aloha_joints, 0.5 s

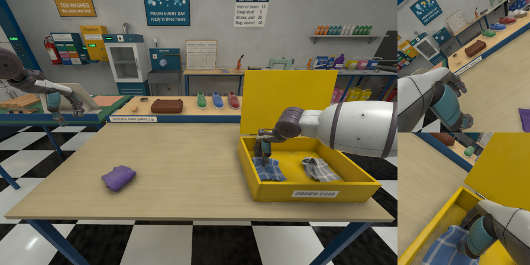R joints 133 56 -113 101 71 -56 53, 786 -299 39, -17 0 -99, 99 1 -17, 31, tips 21 33 153, 33 84 155, 9 84 154. L joints 148 71 -108 91 -95 62 -158, 799 519 253, 0 0 -100, -100 0 0, 60, tips 21 -18 153, 34 -98 155, 9 -98 155. Torso joints 367. Base. Head 0 32. Camera 246 0 519, 85 0 -52, 0 -100 0
[2.576, 1.240, -1.880, 1.596, -1.660, 1.077, -2.759, 0.50, 0.021, -0.018, 0.153, 0.034, -0.098, 0.155, 0.009, -0.098, 0.155, 2.314, 0.980, -1.972, 1.771, 1.239, -0.984, 0.917, 0.26, 0.021, 0.033, 0.153, 0.033, 0.084, 0.155, 0.009, 0.084, 0.154, 0.367, 0.000, 0.000, 0.000, -0.001, 0.550]

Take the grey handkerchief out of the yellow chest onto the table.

[2.576, 1.240, -1.879, 1.596, -1.660, 1.077, -2.758, 0.50, 0.021, -0.018, 0.153, 0.034, -0.099, 0.155, 0.009, -0.098, 0.155, 2.315, 0.982, -1.971, 1.772, 1.240, -0.985, 0.914, 0.26, 0.021, 0.032, 0.153, 0.033, 0.084, 0.154, 0.009, 0.084, 0.154, 0.367, 0.000, 0.000, 0.000, -0.003, 0.550]
